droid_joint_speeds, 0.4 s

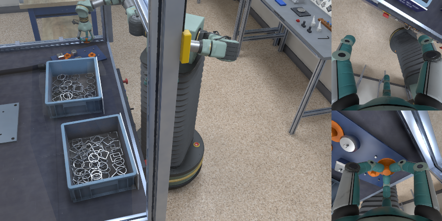R joints 87 147 -104 94 -115 88 -45, -111 -674 83, 0 0 -100, -83 56 0, 15, tips 0 -15 131, 13 7 131, -14 8 131. L joints 120 25 -94 89 -106 123 -68, 481 108 377, 0 0 -100, 0 -100 0, 142, tips 0 82 147, 71 -41 147, -71 -41 147. Torso joints 385. Base. Camera 1617 515 1363, -69 -23 -68, -36 93 5

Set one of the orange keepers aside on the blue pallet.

[0.13, -0.03, -0.17, -0.07, -0.06, -0.11, 0.04, 1.00, 0.000, 0.000, 0.000, 0.000, 0.000, 0.000, 0.000, 0.000, 0.000, 0.00, 0.00, 0.00, 0.00, 0.00, 0.00, 0.00, 0.00, 0.000, 0.000, 0.000, 0.000, 0.000, 0.000, 0.000, 0.000, 0.000, 0.000, 0.000, 0.000, 0.000]
